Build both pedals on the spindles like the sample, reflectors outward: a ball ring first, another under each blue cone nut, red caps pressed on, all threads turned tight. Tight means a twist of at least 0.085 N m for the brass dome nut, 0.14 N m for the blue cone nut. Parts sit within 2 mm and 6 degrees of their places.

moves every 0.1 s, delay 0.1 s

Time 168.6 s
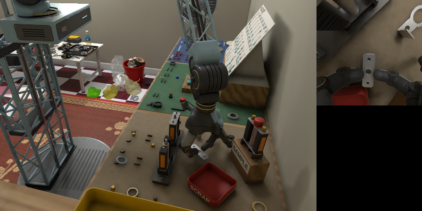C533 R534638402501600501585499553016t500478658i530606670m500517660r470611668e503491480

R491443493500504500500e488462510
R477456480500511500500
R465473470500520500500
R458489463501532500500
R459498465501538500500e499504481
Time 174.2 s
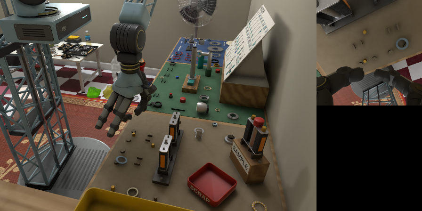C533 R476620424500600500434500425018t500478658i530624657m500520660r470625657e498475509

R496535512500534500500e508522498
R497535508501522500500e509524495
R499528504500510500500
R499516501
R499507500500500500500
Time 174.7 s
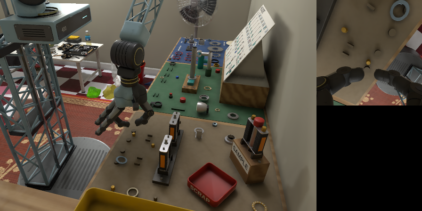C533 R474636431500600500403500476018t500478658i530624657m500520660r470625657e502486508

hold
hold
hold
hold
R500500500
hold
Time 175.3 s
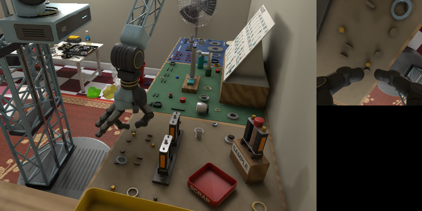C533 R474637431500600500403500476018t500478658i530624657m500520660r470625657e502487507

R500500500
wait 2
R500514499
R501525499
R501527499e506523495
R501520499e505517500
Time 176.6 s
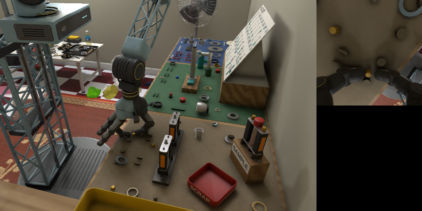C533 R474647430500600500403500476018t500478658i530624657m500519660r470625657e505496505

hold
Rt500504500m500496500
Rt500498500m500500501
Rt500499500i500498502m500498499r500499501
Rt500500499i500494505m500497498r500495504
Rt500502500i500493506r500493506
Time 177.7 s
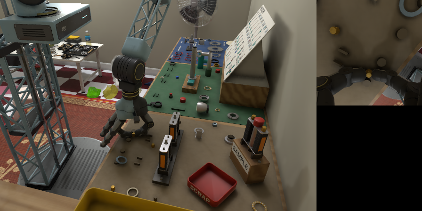C533 R474647430500600500403500476009t500482657i530614666m500514659r470613666e505496505

R499496500r500494504
R499484500r500495503
R500467500e491467507
R500451500t500502499m500497499r500498501e485453512
R503440500500496500500e479445515
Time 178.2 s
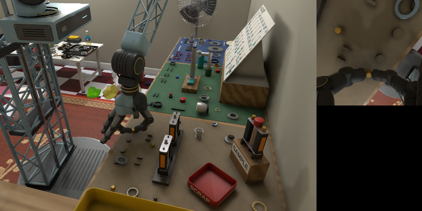C533 R474642430500600500403500476009t500482657i530612667m500514659r470608670e503489507

R505436500500488500500e475443518
R510446499500475501500e476453516
R516467498500461501500e484472510
R521486497501453501500e492487504
R522496497501450501500e497493499
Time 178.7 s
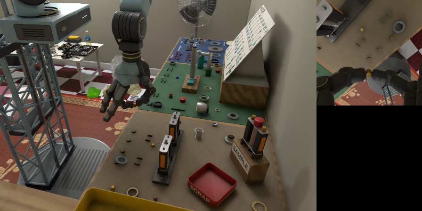C533 R478612430500600499416500445009t500482657i530612667m500514659r470606670e492465514

R521500498500450500500e498495497
R521501498500451500500e498494496
R521502497500451500500e497494494
R521501497500450500500e497494493
R521501498500450500500e497493492
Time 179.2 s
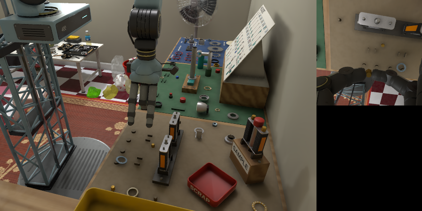C533 R490611429500600500493500400009t500482657i530612667m500514659r470606670e491463512

R522501498500451499500e497492491
R521501497500451500500e497493490
R520501497500451500500e497493489
R521501498500451500500e497492488
R520501498500451500500e496491486
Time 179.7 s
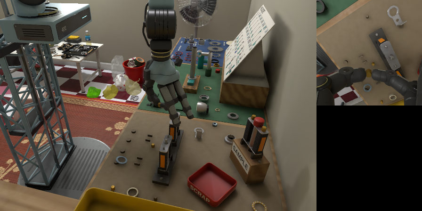C533 R501611427500600500575500433009t500482657i530612667m500514659r470606670e490460507

R521501497500451500500e496492485
R521501497501450500500e497494485
R520501497500452500500e497493485
R519501498500454499500e496492485
R516500498500461499500
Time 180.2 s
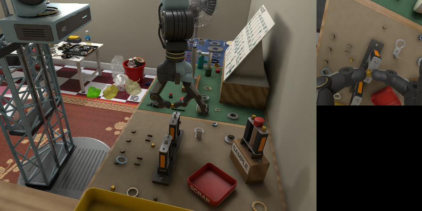C533 R512611426499600500598501518009t500482657i530612667m500514659r470606670e489457499

R512500499500472500500
R508500499500484500500
hold
hold
hold
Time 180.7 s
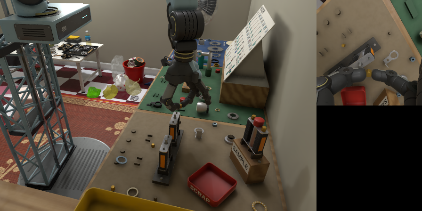C533 R517611425500600500581500559009t500482657i530612667m500514659r470606670e488455495

R497506504500500499500
R494511508
R493513509
R495513507
R498511504e503505501
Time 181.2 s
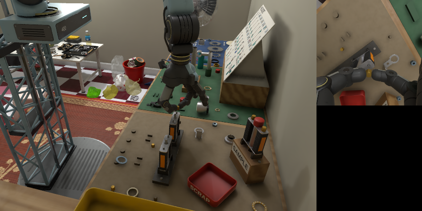C533 R515615428500600500581500559009t500482657i530612667m500514659r470606670e488455494

R499508501
R500506500
R500506500500502500500
R500504500500516500500
R501502500500532500500e505508514
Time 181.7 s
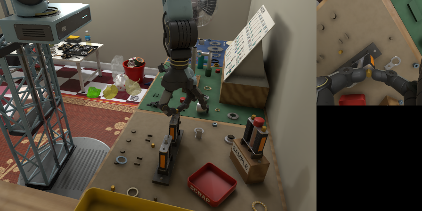C533 R515619429500600500583500556009t500482657i530612667m500514659r470606670e489457493

R500501500500540500500e506511519
R500501499500541500500
R500501499500540500500e505511517
R500502500500540500500
R500502500500540500500e505512517
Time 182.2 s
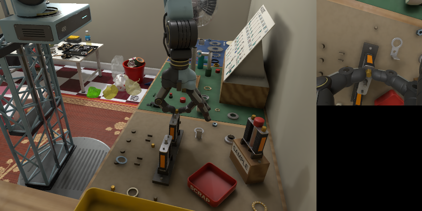C533 R515619429500600500599500487009t500482657i530612667m500514659r470606670e492463501

R500501499500541499500
R499501499500541500500e505512515
R499501500500540500500
R500502500500540500500e504512514
R500501499500538500500
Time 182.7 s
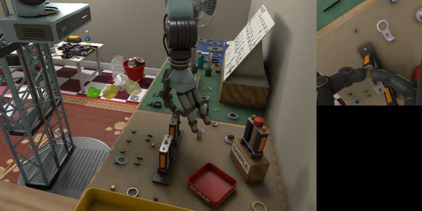C533 R515619428500600500564500423008t500482657i530612667m500514659r470606670e495470509

R499502500500524500500
hold
R500501500500501500500
hold
hold
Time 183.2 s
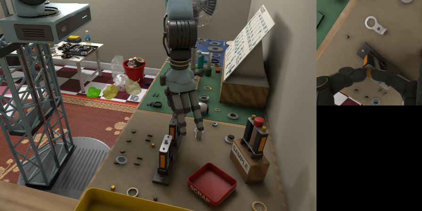C533 R515619428500600500539500408008t500482657i530612667m500514659r470606670e496472512

R500501500500498500500i500501499r500499500
R500501500500494500500t500501500i500501500m500499500
R500501500500480500500t500499500m500501500r500501500e498494496
R500500500500465500500i500501499r500501500
R500500500500457500500e495487489
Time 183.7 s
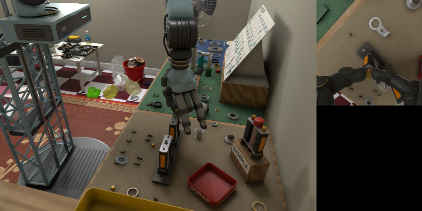C533 R515618428500600499557500418010t500482657i530612668m500515660r470607670e496472511

R500500500500456500500i500498502
R500500500500456500500e494486487
R500499500500456500500i500499501
R500499501500455501500i500501499e493484485
R500499500500454501500e494487484
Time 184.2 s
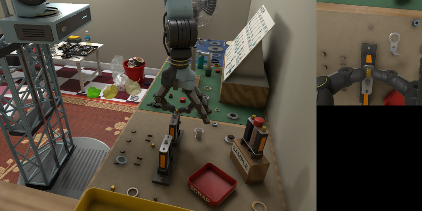C533 R515618428500600500599500485011t500481657i530611668m500515659r470606671e493464504

R500500501501454500500t500501501i500512490m500500501r500518486
R499500500501454500500t500504501i500515488m500496501e492485481
R499499500500454500500t500505501i500515488
R500500501500466500500t500505500m500495500
Rt500500499m500498498
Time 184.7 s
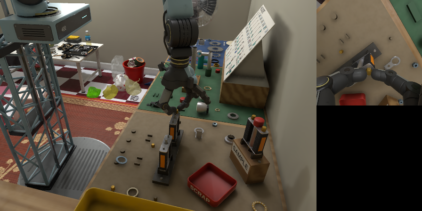C533 R515617429500600500577500563006t500484658i530622660m500513661r470623658e489457494

R500501500500510500500t500502498i500499500m500495497r500498502e502503508
R500502500500531500500i500496504m500495496r500496504
R500502500500543500500t500503498i500494505m500494497r500494505e507513521
R500501499500546500500t500504498i500492506r500492506
R500501500500546500500i500492506m500493497r500492506e507513521
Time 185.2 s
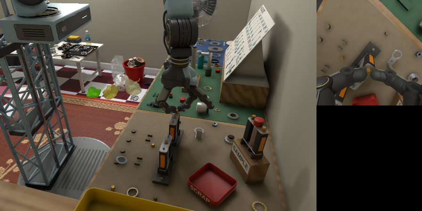C533 R515617429500600500596500529005t500484658i530620661m500513660r470619661e490459497

R500502500500545500500i500492506r500492506
R500502499500545500500t500505497i500492505m500492496r500492505e506513518
R500502499500545500500i500492505r500492505
R499502499500544500500i500492505r500492505e505513516
R499501499500543500500i500492505r500492505
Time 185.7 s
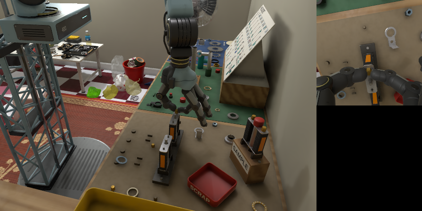C533 R515617428500600500590500455005t500484658i530608669m500512660r470608669e494466506

R499502500500543500500i500492505r500492505e504512514
R499502500500543500500i500494503r500492504
R500501500500543500500e503511513
R500501500500535500500t500504498i500499500m500494497r500498501
R500501500500504500500t500501499i500502499m500498499r500502499
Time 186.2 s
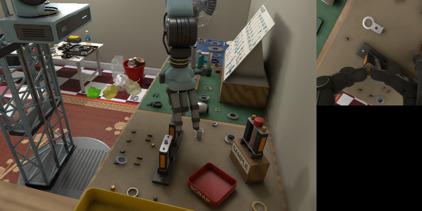C533 R515617428500600500524500403005t500484658i530598675m500512660r470597675e496473513

R500501500500474500500t500499500m500501500r500504498e498492494
R500501499500459500500
R501502500500456500500t500498500m500502500r500502499e496488489
R500502501500456500500
R500501500500456500500t500497500m500503500e495487488
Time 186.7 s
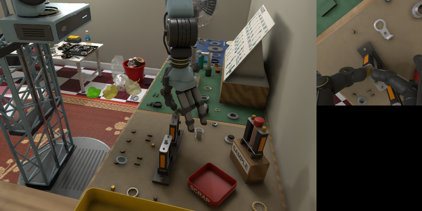C533 R515617428500600500569500428008t500483658i530600674m500514660r470600674e495470510

R500500500500456500500m500502500
R500501500500455500500t500499500i500510495m500502500r500509495e494487487
R500501500500455500500i500516490r500515491
R499501501500455500500i500515490r500516489e493485485
R500500500500455500500t500503500i500515488m500498500r500517487
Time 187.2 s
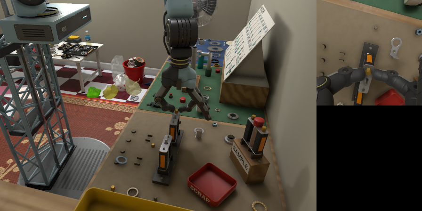C533 R515617429500600500600500493012t500481658i530609669m500516660r470608670e492463503

R500501500500455500500t500506500i500513489m500495500e493486483
R500501500500454500500t500505500
R499501500500464500500t500499500m500495500
R500501500500482500500t500500499m500498499
Rt500502498i500502499m500496497r500497503
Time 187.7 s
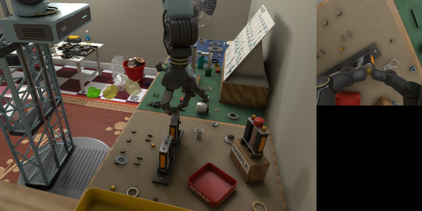C533 R515617429500600500573500569006t500483658i530621660m500513661r470624657e488456493

Rt500504498i500498502m500495497r500493506
Rt500504498i500494505m500495497
R499501500500511500500t500505497i500492506m500493496r500492506e502504509
R499501500500529500500t500506497i500492506r500492506
R500502500500542500500i500493505r500492506e507512520
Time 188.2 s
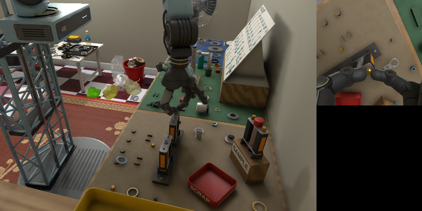C533 R515617429500600500579500561006t500483658i530615665m500513660r470616664e489456493

R500502499500546500500i500492505r500492505
R500502500500545500500i500492505m500492496r500492505e507513520
R500502500500545500500i500494504r500492505
R499502500500545500500i500494503r500492505e506513518
R500501499500545500500r500492504
